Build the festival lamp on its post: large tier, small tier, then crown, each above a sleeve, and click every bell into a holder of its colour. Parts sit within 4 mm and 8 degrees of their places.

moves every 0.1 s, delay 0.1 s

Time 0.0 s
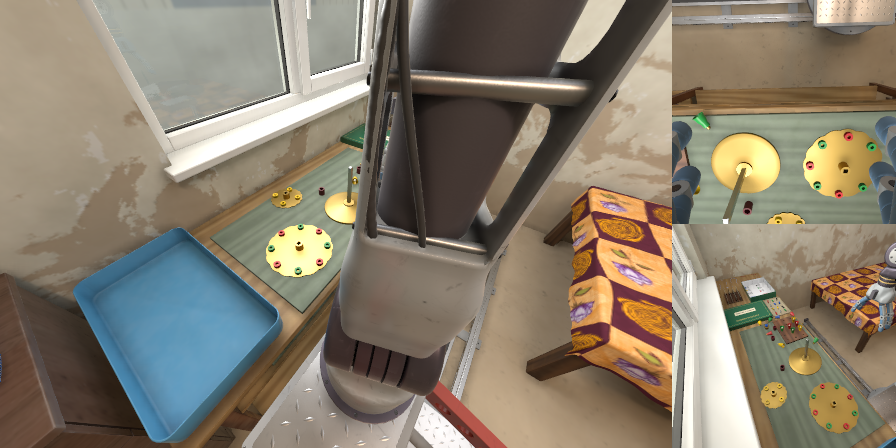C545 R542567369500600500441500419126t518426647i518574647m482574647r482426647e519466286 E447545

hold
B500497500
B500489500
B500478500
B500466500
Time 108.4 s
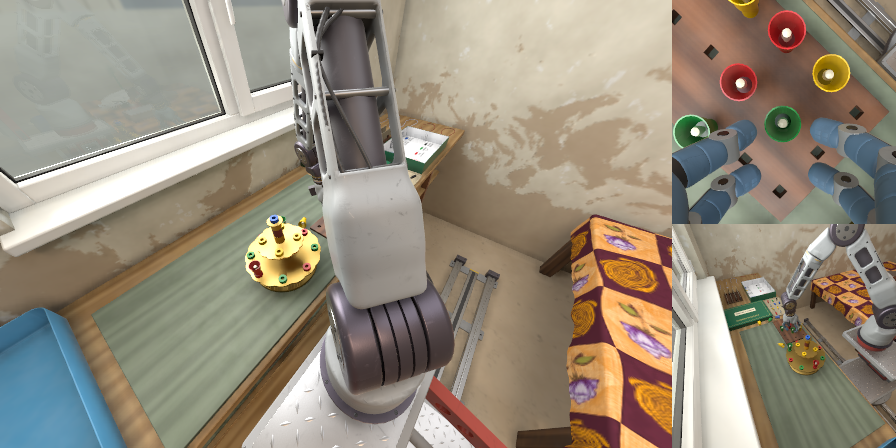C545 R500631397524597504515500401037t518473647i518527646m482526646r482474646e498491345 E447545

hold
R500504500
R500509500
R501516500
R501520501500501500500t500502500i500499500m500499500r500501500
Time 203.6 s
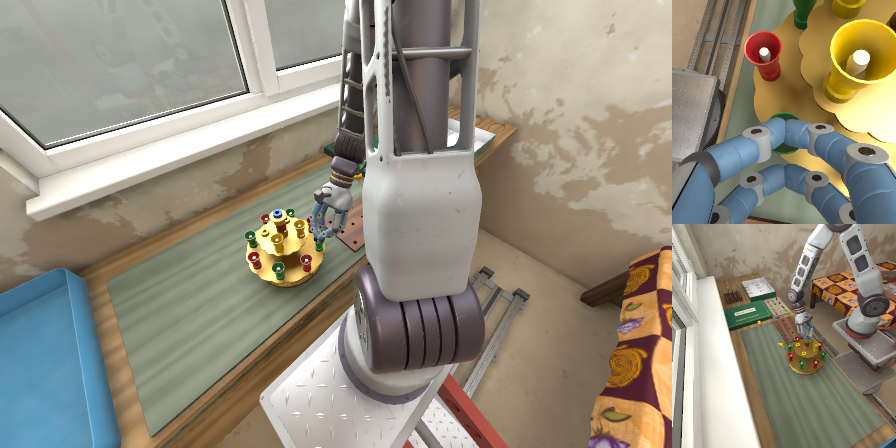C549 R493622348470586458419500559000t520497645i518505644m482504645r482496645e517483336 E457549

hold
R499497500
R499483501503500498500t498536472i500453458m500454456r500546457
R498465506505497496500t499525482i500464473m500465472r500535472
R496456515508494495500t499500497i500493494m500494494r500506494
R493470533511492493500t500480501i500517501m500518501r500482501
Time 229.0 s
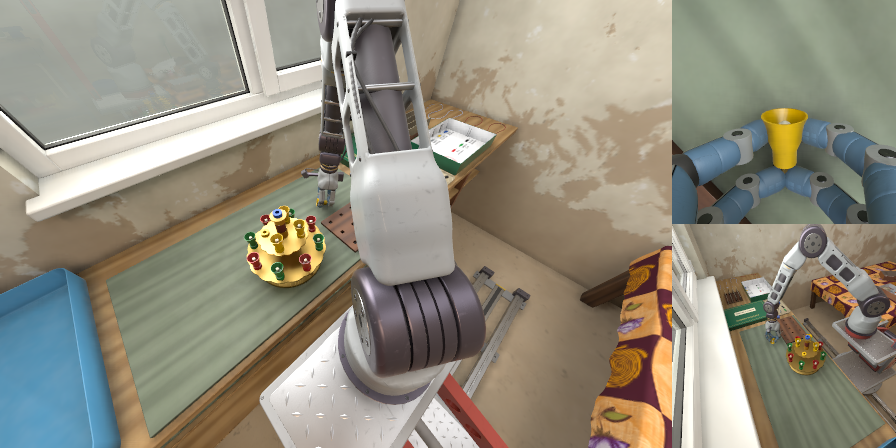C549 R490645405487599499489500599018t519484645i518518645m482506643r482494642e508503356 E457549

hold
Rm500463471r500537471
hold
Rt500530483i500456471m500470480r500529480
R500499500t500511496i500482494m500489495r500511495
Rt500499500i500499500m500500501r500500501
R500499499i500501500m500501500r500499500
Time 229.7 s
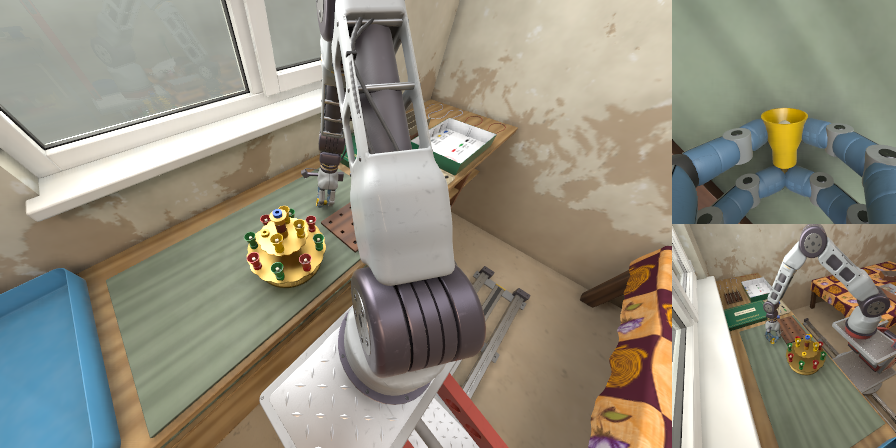C549 R490645405487599499489500599020t519483646i518519646m482507643r482493643e508503356 E457549

Rt500500499
Rt500500499i500500499m500500499r500500499
Rt500498499i500501499m500502499r500498499
Rt499493500i500506500m500511501r500489501
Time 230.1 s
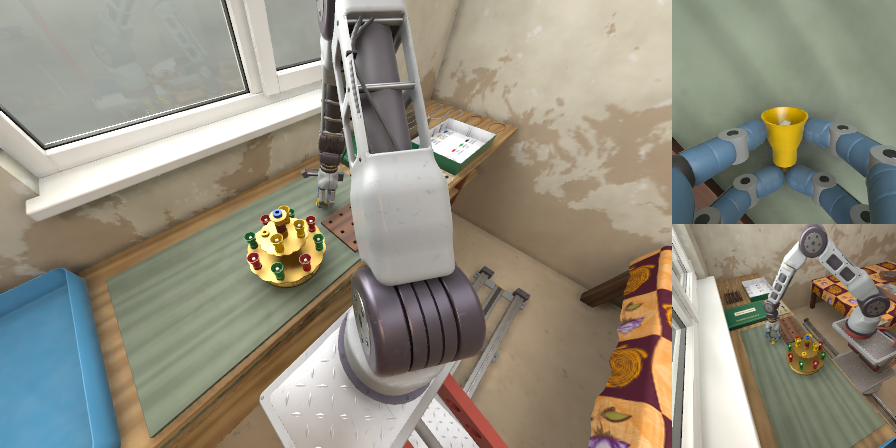C549 R490645405487599499489500599024t519481645i518521646m482509643r482492643e508503356 E457549

Rt499491501i500507500m500517502r500482502
Rt500494501i500505500m500514503r500485503
Rt500498501i500501500
R500496501t500501501i500499501r500497502
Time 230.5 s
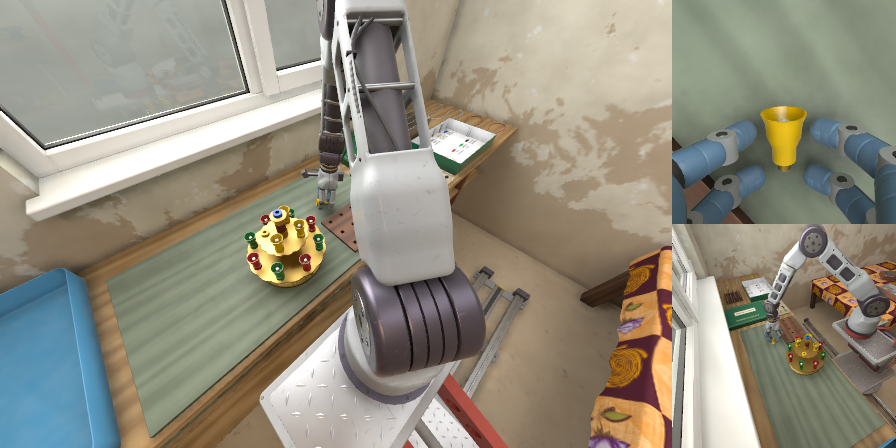C549 R490645405487599499489500599037t518473646i518526646m482524646r482476645e508503356 E457549

R500489500500500499500m500501501
R499483500501500493500m500501501
R497481499501499484500
R495482499502499477500
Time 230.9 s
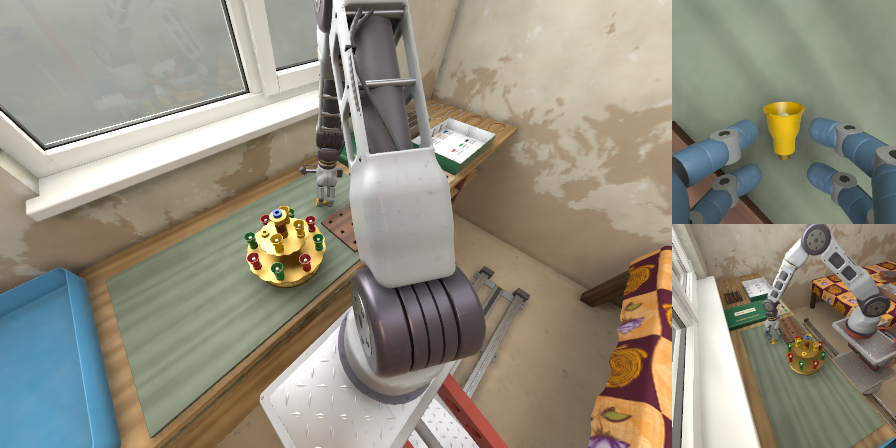C549 R490639405497600499489500599035t518474647i518525647m482525647r482475647e505500352 E457549

R493481499503500470500
R490481500504500464500
R486488501504500462500
R483498501504500463500
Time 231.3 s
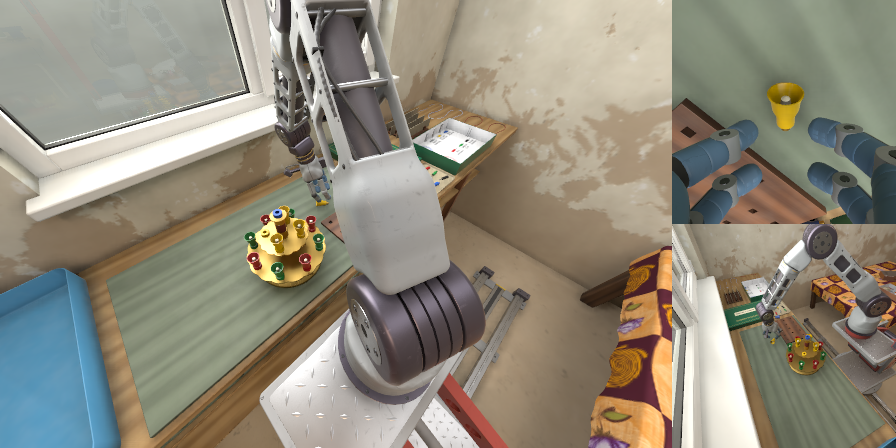C549 R488632405536593504489500599035t518474647i518525647m482525647r482475647e493500349 E457549

R484505499504500469500
R488507499503500478500
R494505499501500488500
hold
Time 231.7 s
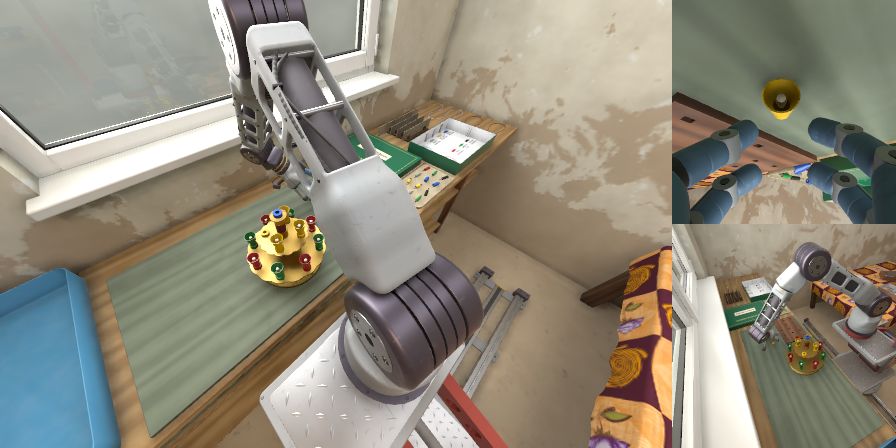C549 R484633405568573508489500599035t518474647i518525647m482525647r482475647e474515350 E457549

hold
hold
R501505499500500500500
R503510499500501500500
R506516499
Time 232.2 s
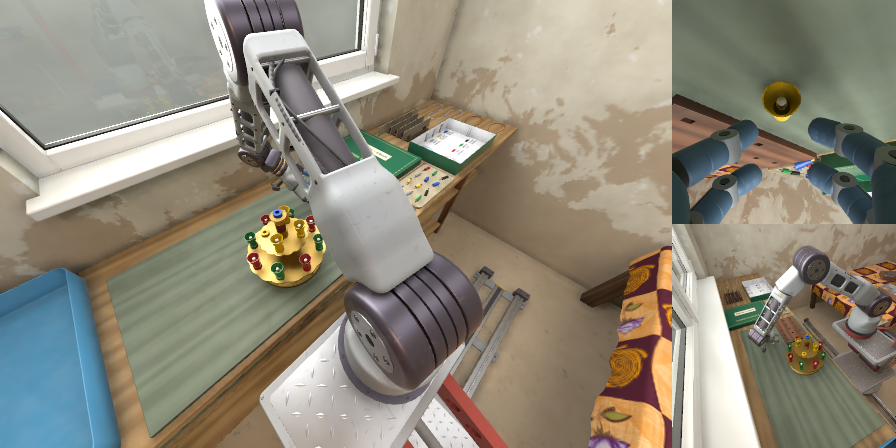C549 R484635405569572508489500599035t518474647i518525647m482525647r482475647e473516351 E457549

R509518500500501500500t500502500i500498500m500498500r500502500
R508517500t500506500i500494500m500494500r500506500
R506512501t500509500m500491500r500509500
R503505501t500505500i500494500m500495500r500505500
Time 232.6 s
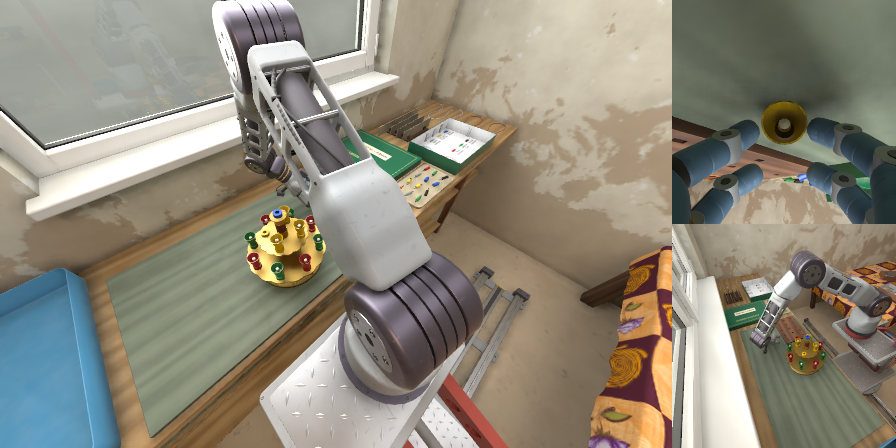C549 R486641404569572507490500600031t518476647i518524647m482524647r482477647e473520353 E457549

Rt500505500i500494500m500494500r500505500
Rt500508497i500489496m500490496r500510496
Rt500524488i500467483m500468483r500532483
Rt500536478i500452466m500455467r500545467
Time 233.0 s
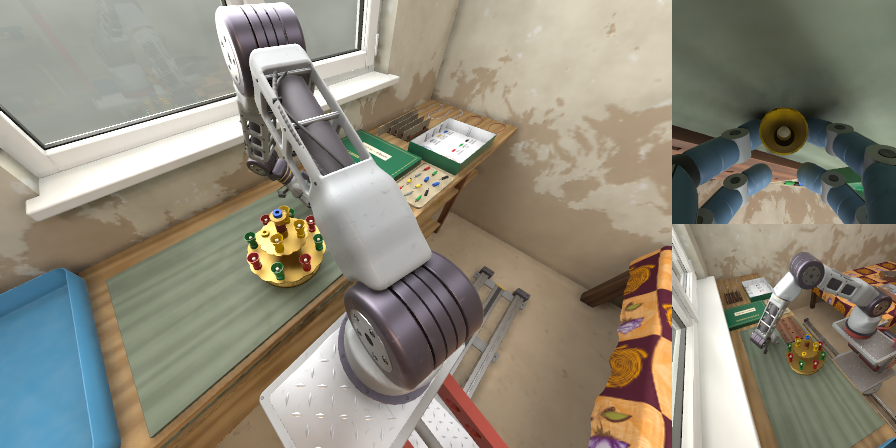C549 R487642405569572507490500600022t518482647i518519647m482516646r482484646e474520354 E457549

Rt500536478i500452466m500463472r500537472
Rt500534480i500453468m500467477r500533477
Rt500532481i500454469m500469478r500531478
Rt500532482i500454470m500470479r500531479
Rt500531483i500456472m500470480r500530480
R500499500t500534480i500452466m500466475r500534475
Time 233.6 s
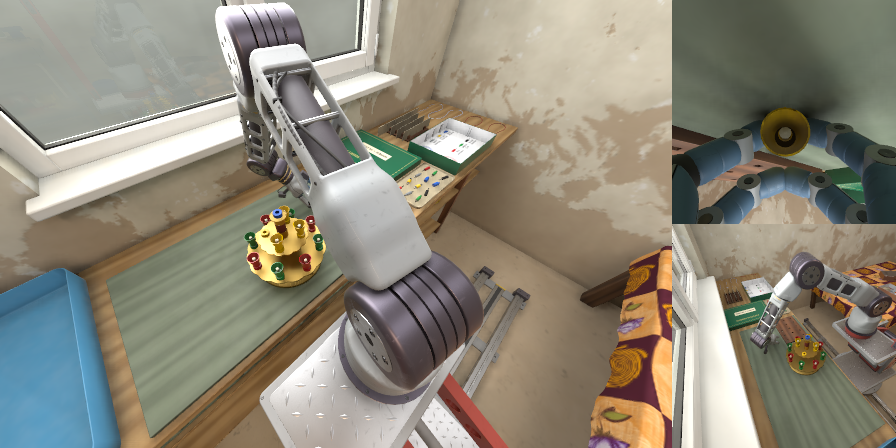C549 R487642405569572507490500600018t518484646i518518646m482505641r482495641e474520354 E457549

R500493500500498501500t501538475i500448459m500463469r500538469
R498484499500495503500m500462468r500538468
R491474494499488508500i500447458
R484467487497481512500t499538475
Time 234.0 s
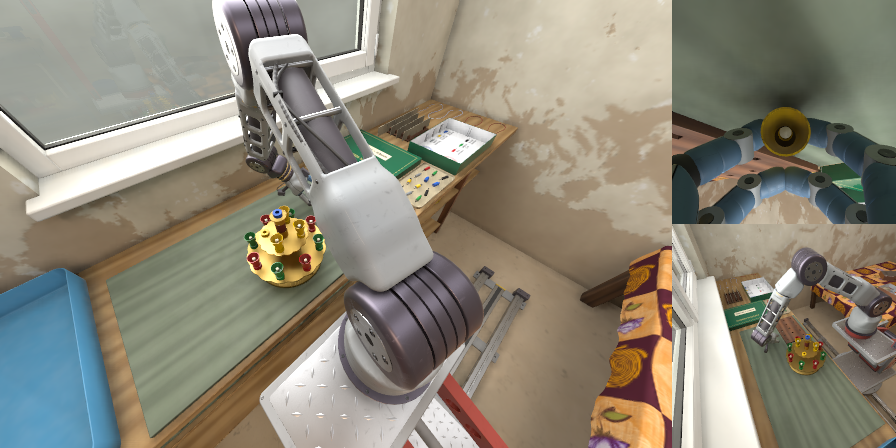C549 R486638405567574510485500599018t519485645i518518646m482505641r482496641e475517352 E457549

R479465482495475515500
R475467481493471517500
R474470481491469517500
R474472482489469517500
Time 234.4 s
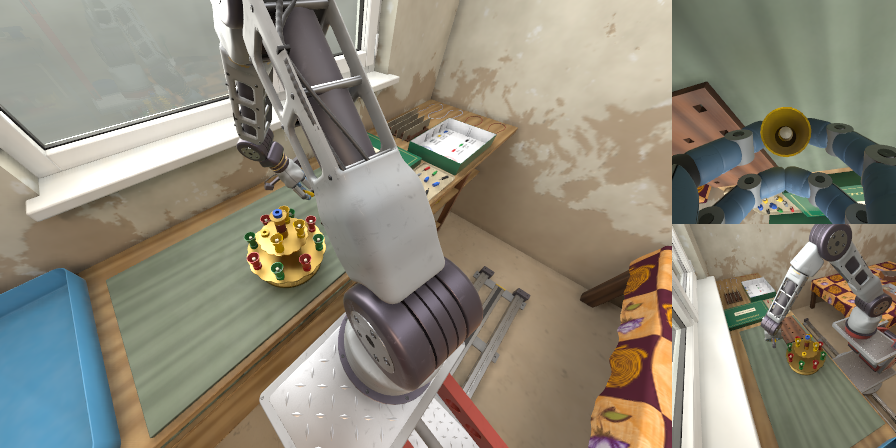C549 R475623397539589525446500584017t517485645i518518646m482505641r482496641e483492335 E457549

R475475484487470515500
R476477486486471514500
R475479487485471512500
R476480486485472510500
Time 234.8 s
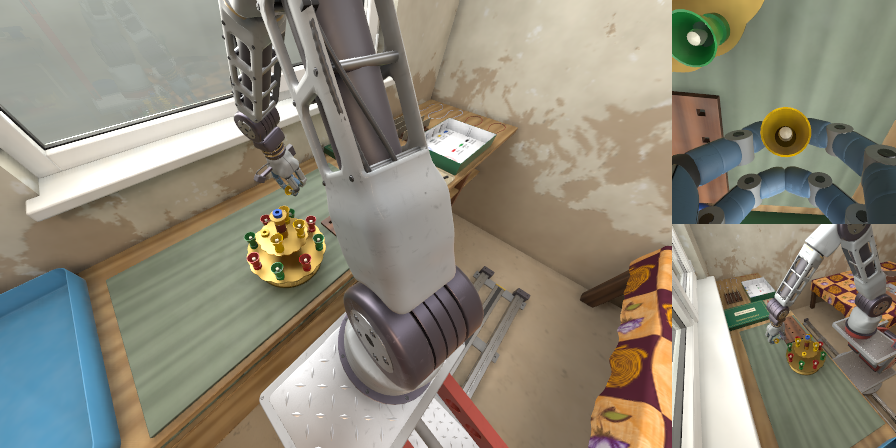C549 R464614390512598518416500554017t517485645i518518646m482505641r482496641e492483326 E457549

R475481485483471508500
R474480482481470507500
R473481478479468505500
R474481474479467503500
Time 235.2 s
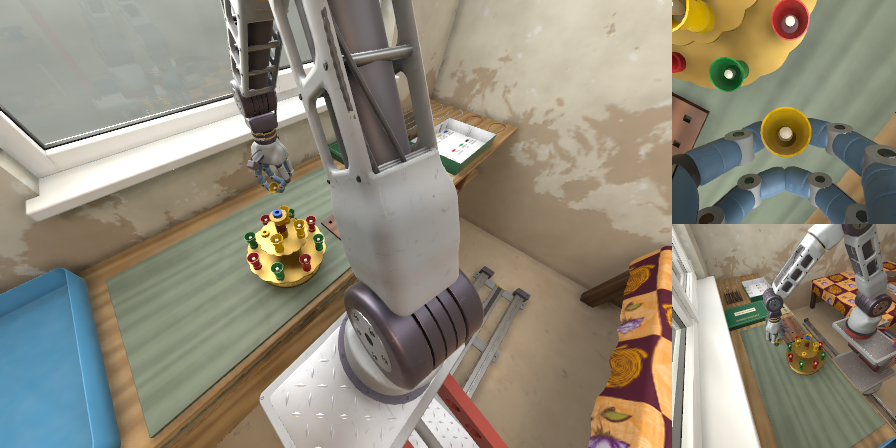C549 R454606382500600495401501515017t517485645i518518646m482505641r482496641e493482325 E457549

R476483470479467500500
R480484465479468498500
R485488460479469496500
R492492456481469494500
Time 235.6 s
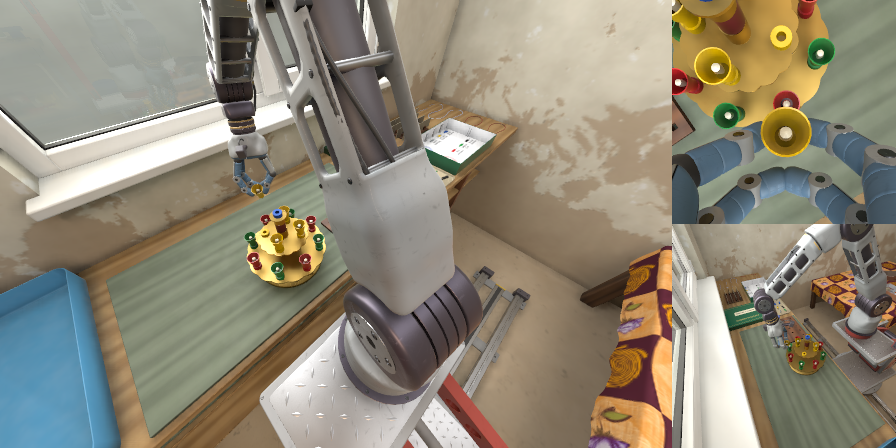C549 R446599367511594469405501469017t517485645i518518646m482505641r482496641e486485326 E457549

R499497453483471492500
R505502453485473491500
R509505460488479492500
R509505471492486494500
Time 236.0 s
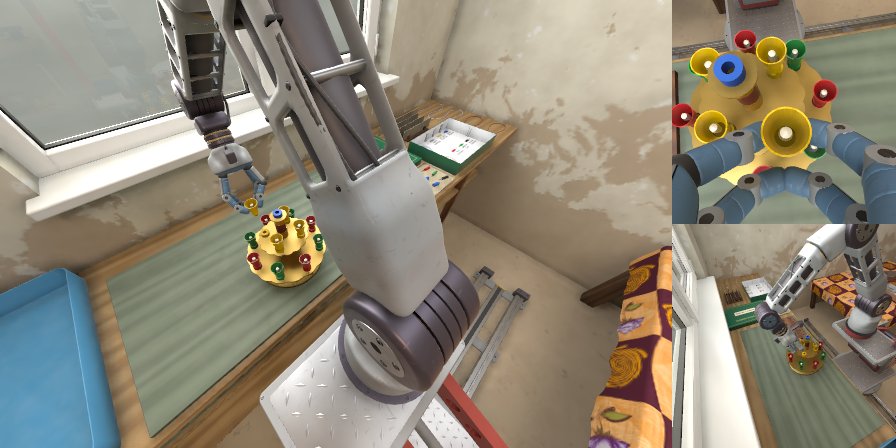C549 R448599348535584459423501436017t517485645i518518646m482505641r482496641e478487322 E457549

R507503483496492497500
R503502493498497499500
hold
hold
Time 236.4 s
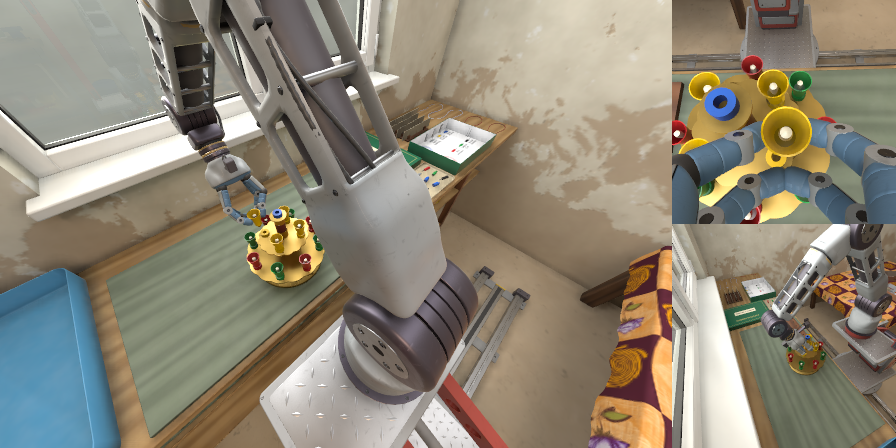C549 R450600344540581458428500431017t517485645i518518646m482505641r482496641e477487321 E457549

Rt502537476i499447458r500538468
R500501500
R500507503499500501500i499447458
R501514507499500502500t499538476i499447458
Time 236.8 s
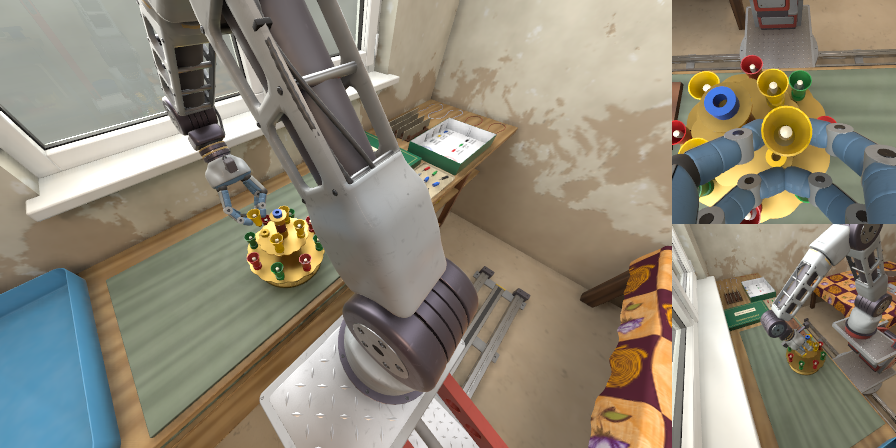C549 R450601344540582458428500431017t520485645i518518646m482505641r482496641e477488322 E457549

R501518509499500503500
R501516508499500503500
R500513505
R500511502
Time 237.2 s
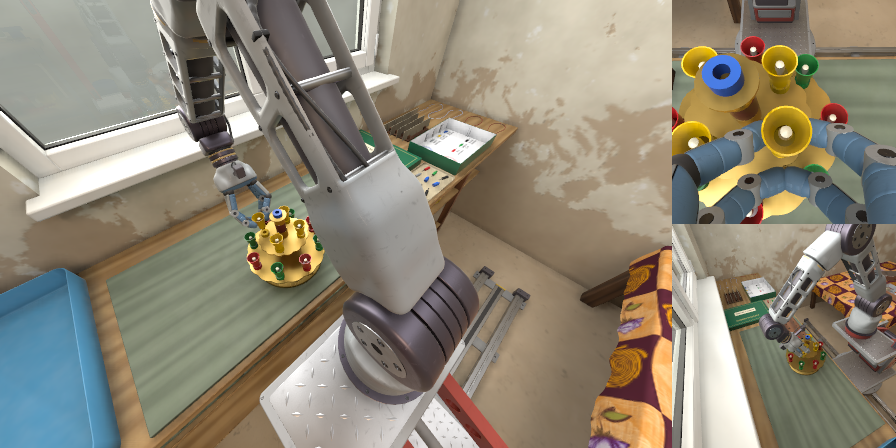C549 R450607347537582456428496431017t518485645i518518646m482505641r482496641e476490325 E457549

R500509500
R500510500
R500508500
R500506500t501537476i499447458
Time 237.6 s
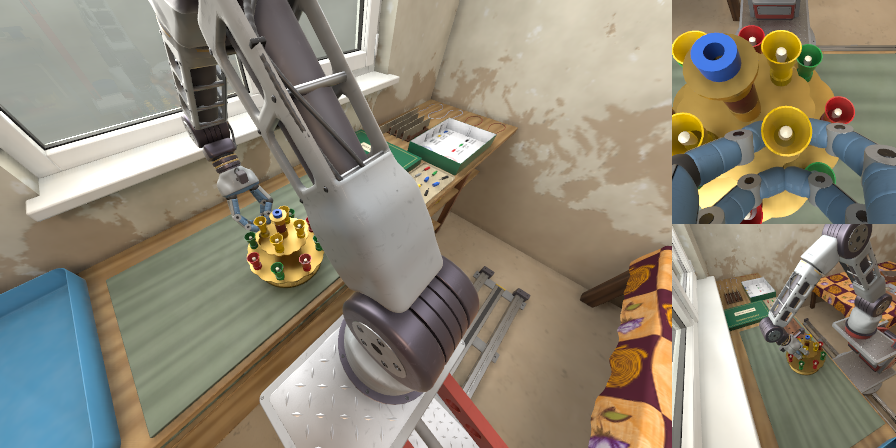C549 R450611347537582456428496431017t518485645i518518646m482505641r482496641e474493327 E457549

Ri499447458
Ri499447458
Ri499447458
Ri499447458
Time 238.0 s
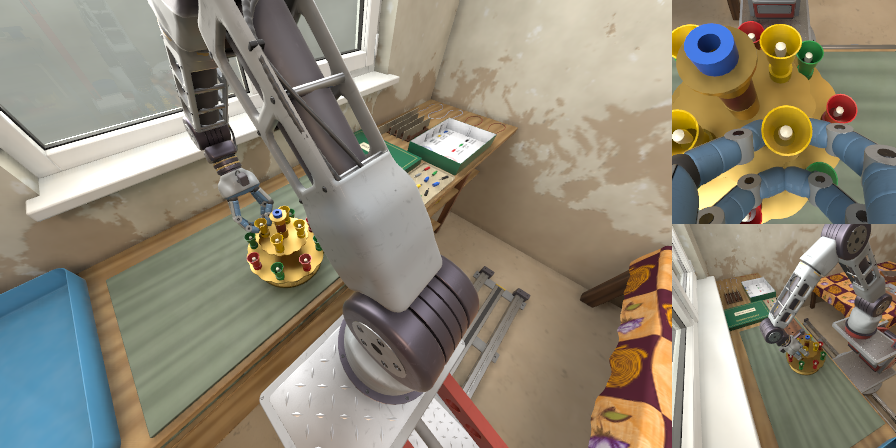C549 R450612347537582457428496431017t519485645i518518646m482505641r482496641e474493327 E457549

R500501500i499447458
R500504500i499447458
R500507500i499447458
R500509500
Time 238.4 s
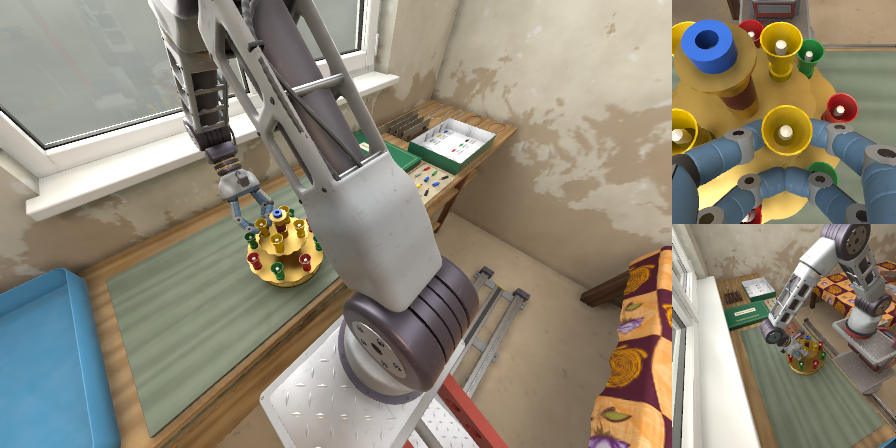C549 R450613347537582456428496431017t519485645i518518646m482505641r482496641e473494328 E457549

R501509500
R501510500i499448460
R501506500
Rt500535477i499453462m500461467
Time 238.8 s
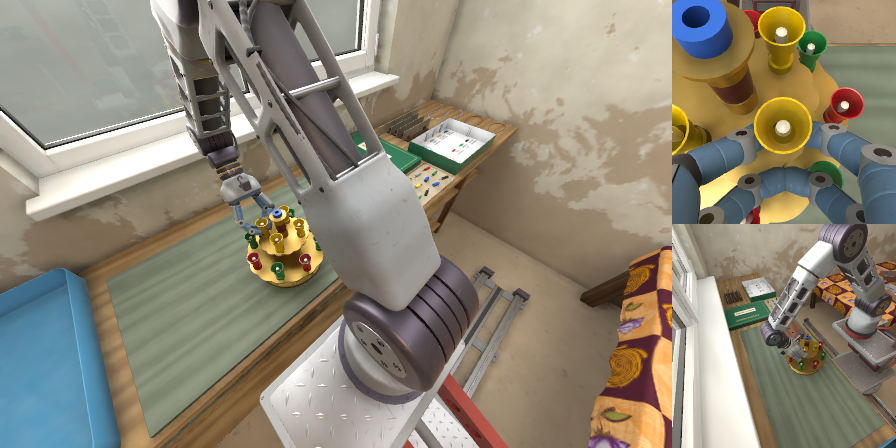C549 R450616348537582457428496431010t519487644i518513644m482505641r482496641e472495329 E457549

hold
hold
hold
R500500500t500519491i499472485m500477487r500522487
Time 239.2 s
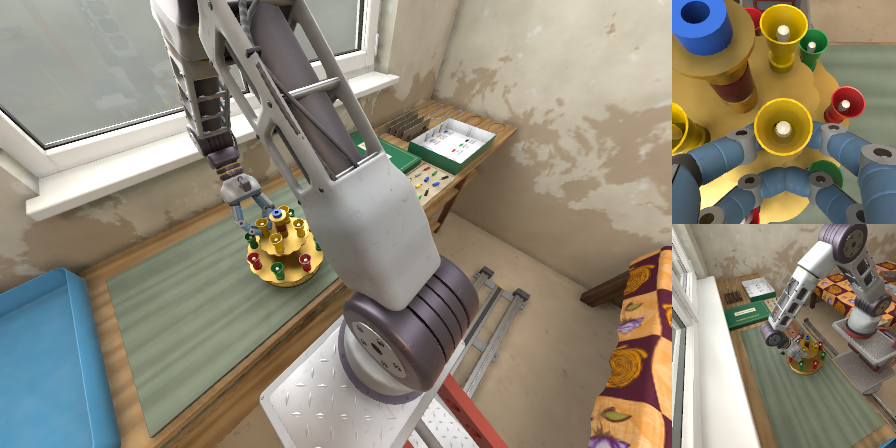C549 R450616348537582457428496431010t519487644i518513644m482505641r482496641e472495329 E457549

R500499500t499500500i500499500m500499500r500501500
Rt500499500i500500501m500500501r500500501
Rm500500499r500499500
Rt500500499i500500499
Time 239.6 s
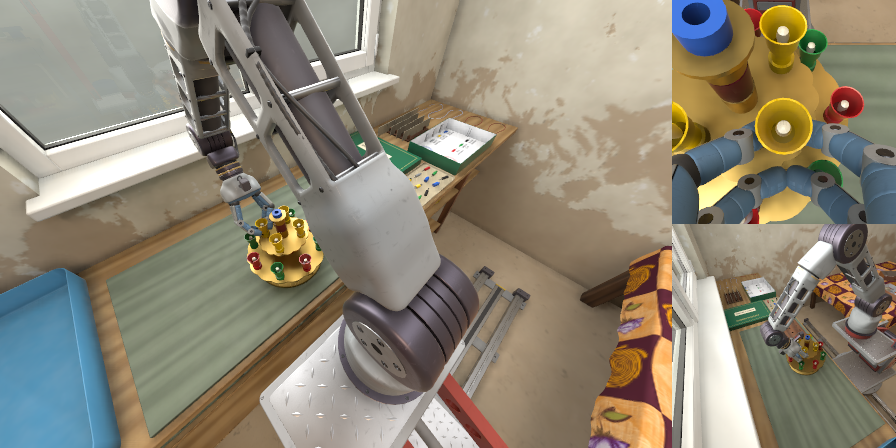C549 R450616348537582457428496431015t519485645i518516646m482508643r482495642e472495329 E457549

Rm500499499r500499500
Rt500496500i500504499m500503500r500494501
Rt500489501i500510500m500513502r500482503
Rt500484501i500515501m500518503r500473504
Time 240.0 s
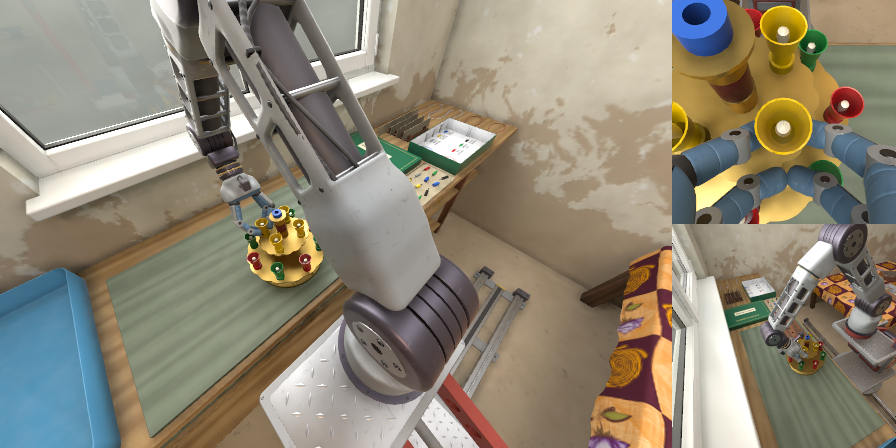C549 R450616348537582457428496431023t519480645i518519645m482512643r482494641e472495329 E457549

Rt500489501i500511502m500517503r500468505
Rt500495501m500511502r500467505
Rm500506501r500468505
Rr500469505
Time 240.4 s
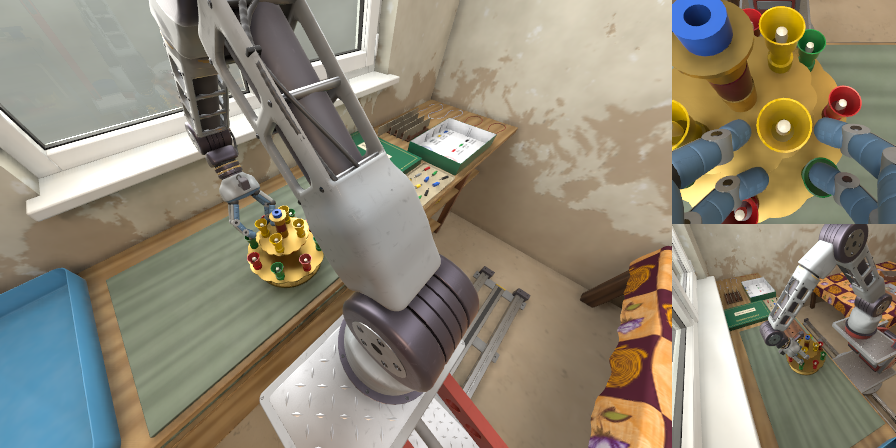C549 R449615348537583457428496431044t519470646i518530647m482528646r482477642e472495329 E457549

R503503499r500470505
Rm500501500r500470505
Rr500470505
Rr500471504
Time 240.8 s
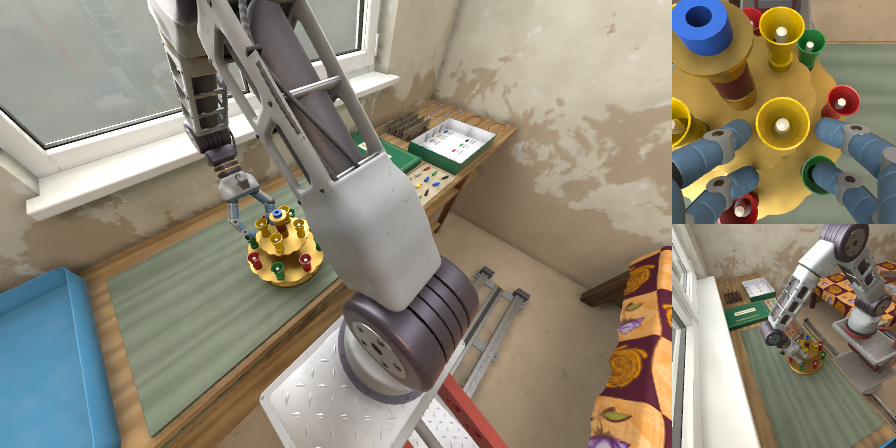C549 R449614348537583458428496430044t519470647i518530647m482529646r482472644e472494328 E457549

R504503498r500471504
R504495498r500471504
R504487498
R504482498r500479501
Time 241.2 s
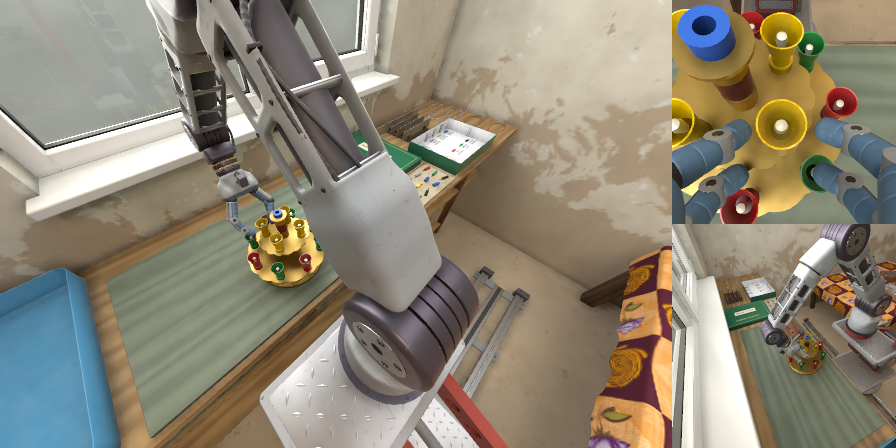C549 R450612348537583457428496430044t519470647i518530647m482530646r482449649e473493327 E457549

R501480500t500502500i500498500m500498500r500488497
R500485500502500502500t500505500i500495500m500495500r500496498
R500494499505498504500i500495500r500500498
R500496498509496508500t500505500i500495500m500495500r500504500
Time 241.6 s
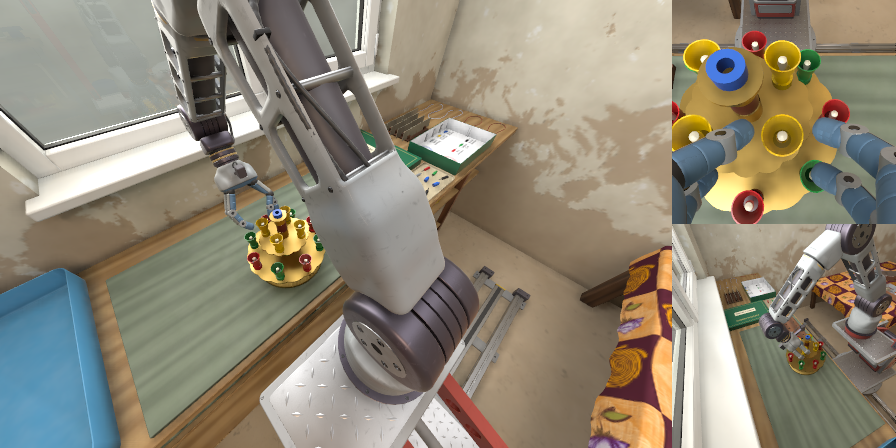C549 R450606348535585460429496430037t519474647i518526647m482526646r482441647e477489324 E457549

R501496498513495512500t500505500i500495500m500495500r500505500
R502494497517494517500t500505500i500495500m500495500r500506500
R502495496519493519500t500505500i500495500m500495500
R502495496518493518500t500505500i500495500m500495500r500505500
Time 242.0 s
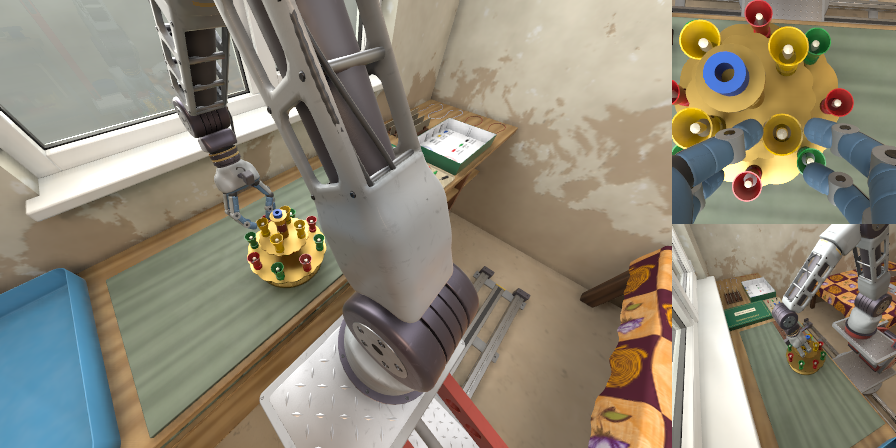C549 R450605347521595478434497425027t519479647i518522647m482521646r482446647e484481316 E457549

R502496497515494515500t500505500i500495500m500495500r500505500
R501497498510496511500t500505500i500495500m500495500r500505500
R501498498506498507500t500505500i500495500m500495500r500505500
Rt500505500i500495500m500495500r500505500
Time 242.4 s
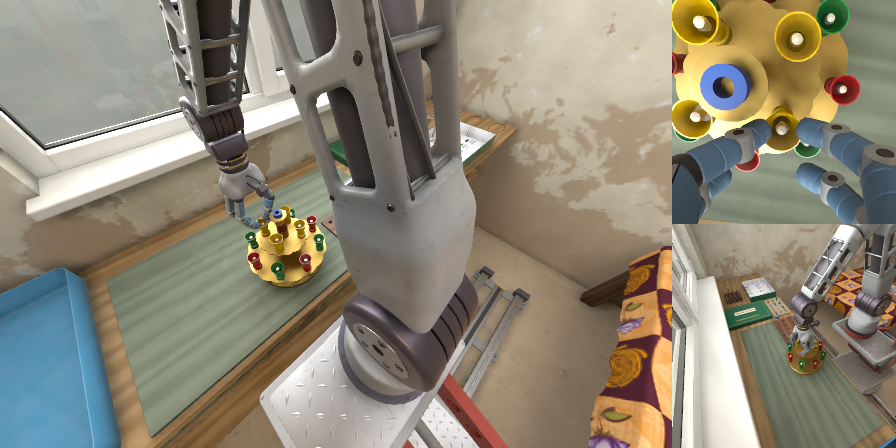C549 R450603347502600498441499420015t519485647i518516647m482515646r482452646e496472303 E457549

R501500500501500501500t499500500i500499500m500495500r500505500
Rm500495500r500505500
R500500500m500495500r500505500
Rm500495500r500505500
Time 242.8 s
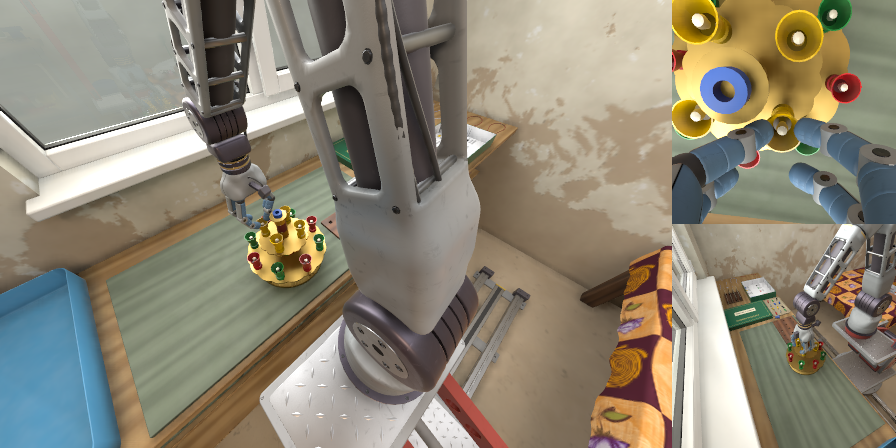C549 R450603347501600499441500420014t518485647i518515647m482510647r482458646e496472303 E457549

R500501500m500495500r500505500
R500504500m500496500r500505500
R500508500r500505500
R500510500r500505500
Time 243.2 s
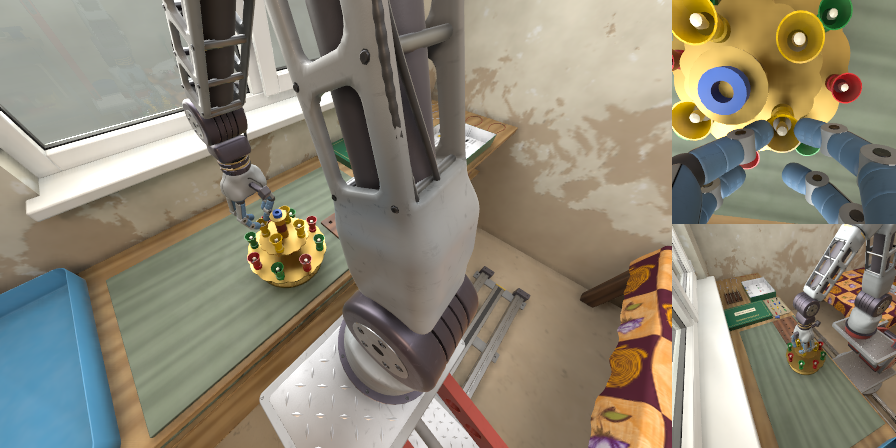C549 R450604347501600499441500420014t518486646i518516647m482505647r482463646e496472303 E457549

R500511500t501499500r500505500
R500512500i500499500r500505500
R500513500i500500501r500505500
Rt500497502i500501501r500505500
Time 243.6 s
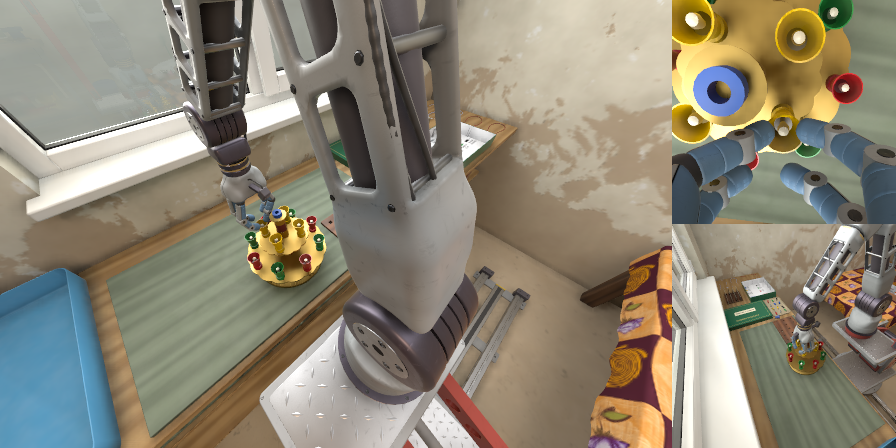C549 R450605347502600498441500420015t518486645i518517646m482504647r482469647e495472304 E457549

Rt500496502i500501501r500505500
R501512499r500505500
Ri500502501r500505500
R501508499r500505500
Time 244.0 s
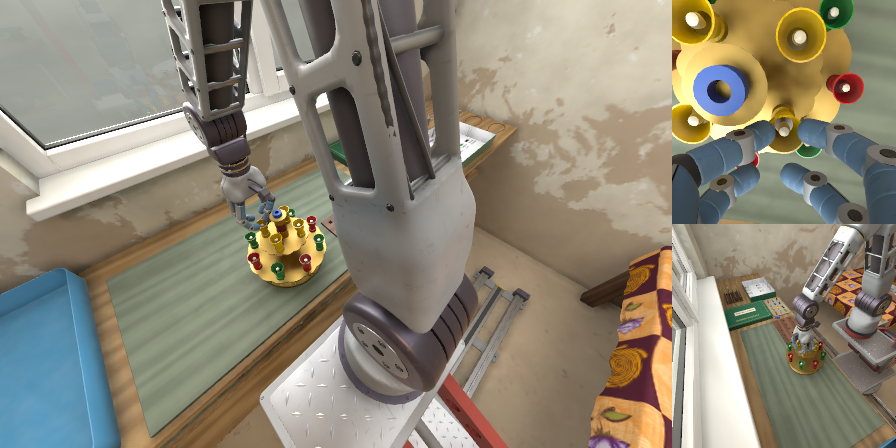C549 R450605347502600498441500420015t518487644i518518645m482504647r482474647e495472304 E457549

R500495500i500503501r500505500
R500479500t500493503i500502502m500515500r500505500
R501460501501502502500t500490502i500505501m500519500r500499500
R506452505501507502500t500493500i500505500m500518500
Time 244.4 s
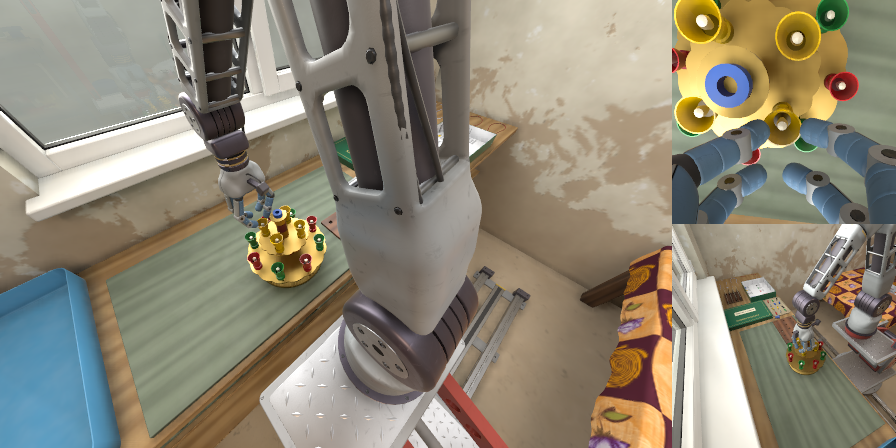C549 R450597347501600499440500420024t518480647i518520647m482514647r482479646e500470300 E457549

R521462517501518504500i500504500
R536481528501527505500i500502500
R544499533502533505500
R544511533503535505500
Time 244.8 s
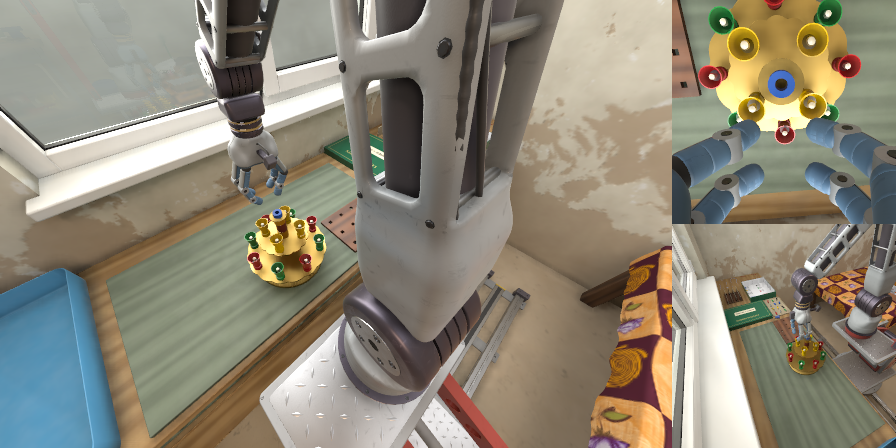C549 R462587357494600501417496444032t518476647i518524647m482524647r482476647e510467296 E457549

R543517531505536505500
R542518528506537504500
R540518526506538503500
R539518525506538503500
